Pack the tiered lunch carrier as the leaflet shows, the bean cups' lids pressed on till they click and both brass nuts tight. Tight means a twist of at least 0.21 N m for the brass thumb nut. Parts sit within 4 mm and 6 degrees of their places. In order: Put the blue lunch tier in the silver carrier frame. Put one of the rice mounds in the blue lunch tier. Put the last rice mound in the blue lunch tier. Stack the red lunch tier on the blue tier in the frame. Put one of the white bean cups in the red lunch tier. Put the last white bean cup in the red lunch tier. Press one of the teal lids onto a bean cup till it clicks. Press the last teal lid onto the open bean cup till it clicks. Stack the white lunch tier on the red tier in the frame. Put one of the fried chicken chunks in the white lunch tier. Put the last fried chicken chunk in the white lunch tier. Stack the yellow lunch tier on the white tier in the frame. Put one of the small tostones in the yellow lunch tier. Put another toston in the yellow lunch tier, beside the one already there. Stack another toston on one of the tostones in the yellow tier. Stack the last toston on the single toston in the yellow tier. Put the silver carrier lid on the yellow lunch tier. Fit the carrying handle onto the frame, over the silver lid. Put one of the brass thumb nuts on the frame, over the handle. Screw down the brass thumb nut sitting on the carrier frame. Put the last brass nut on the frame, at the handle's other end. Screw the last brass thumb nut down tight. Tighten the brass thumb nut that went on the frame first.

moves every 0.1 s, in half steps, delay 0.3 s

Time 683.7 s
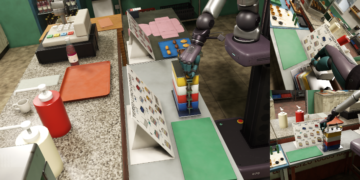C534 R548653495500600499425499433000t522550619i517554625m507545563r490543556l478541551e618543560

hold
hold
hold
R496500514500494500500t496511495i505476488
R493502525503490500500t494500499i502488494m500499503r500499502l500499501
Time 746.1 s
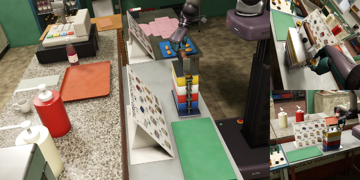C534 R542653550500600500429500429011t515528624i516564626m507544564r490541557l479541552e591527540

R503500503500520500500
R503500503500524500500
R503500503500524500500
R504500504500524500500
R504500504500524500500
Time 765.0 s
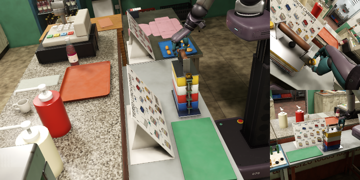C534 R542653551500600500402500481015t509526624i517567625m506545563r490543556l478541551e603527528

Ri499500500m500500506r500501504l500500502
Rl500500502
Rr500501503
Rm500500501r500500502l500500502
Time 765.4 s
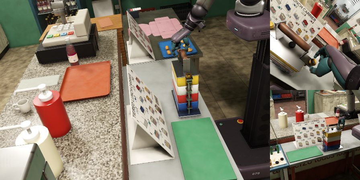C534 R542653551500600500402500481022t514521624i516571625m506544570r490541561l479539556e603527528

R503498503499498501500
R503498500499486501500t501500501r500499501l500500502
R503500500500474500500r500499501l501500501
R503500500500464500500
R503500500500460500500r500499501
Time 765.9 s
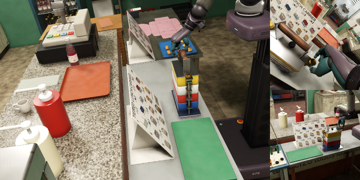C534 R542653551500600500402500481021t514522624i515572625m506544574r490541565l478539558e603527528

R504500502500458500500
R504500502500458500500
R503498503500456500500
R503498503500456500500
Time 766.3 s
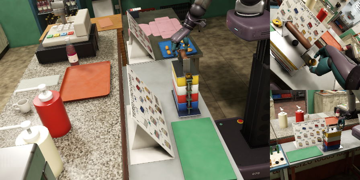C534 R542653551500600500406500465021t515522625i515572625m506544574r490540566l479539559e600528530

R503498503499458499500
R503498503499460499500t500506500i500497501
R501498501497472500500
R503498503499484501500t500506499i500495500
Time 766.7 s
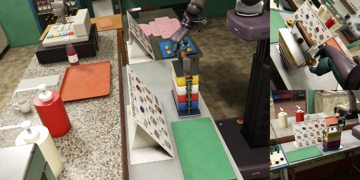C534 R542653551500600500417500444021t515522625i515572625m506544574r490540566l479539559e595528533

Rt500506500i500493500
Rt499500500i500493500
Rt500501500i500498500
Rt501509497i502492497m500500499r500500499l500500499
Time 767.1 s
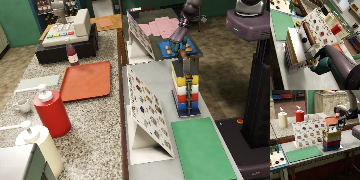C534 R543653551500600500429500430015t515526625i515569626m506544574r490540566l479539559e592529535

Rt502518495i503485495m500500497r500500497l500500497
hold
Rm500500497r500500497l501500497
Rm500500497r500500497l501501498
Rm500500497r500500497l501501498
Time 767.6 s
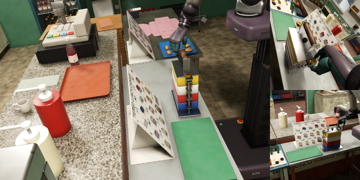C534 R543653551500600500429500429011t515528624i516565625m507544573r490540565l479539558e591529535

Rm500500497r500500497l500500498
hold
Rm500500497r500501497l500500498
hold
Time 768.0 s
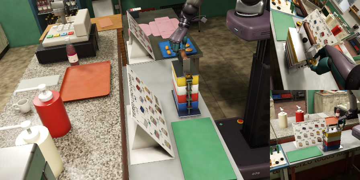C534 R543653551500600500429500429011t515528624i516565625m507544569r490540561l479540555e591529535

Rm500500497l500501498
Rm500501498r499501499
hold
R501500501500504500500
R501500501500510500500t503516496i501486496m500500499r500501499l500501499
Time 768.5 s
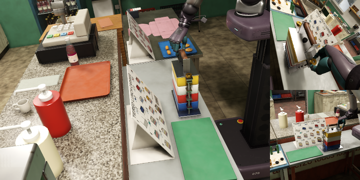C534 R543653551500600500429500429011t515528624i516565625m507544564r491541557l479541552e591529535

R503498503500516500500
R503498503500520500500
R503498503500522500500t504518495i502484495r500501499
R503500503500522500500t505520494i503481494
R501500504500522500500t506522493i503479493
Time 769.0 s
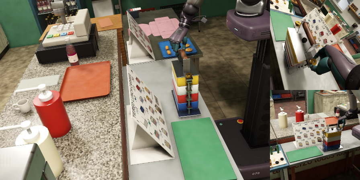C534 R543653551500600500426500432012t515528624i516565625m507545563r490542556l478542551e592529535

R501498504500522500500
R503498503500522500500
R503498503500524500500i502480493
R503500503500524500500
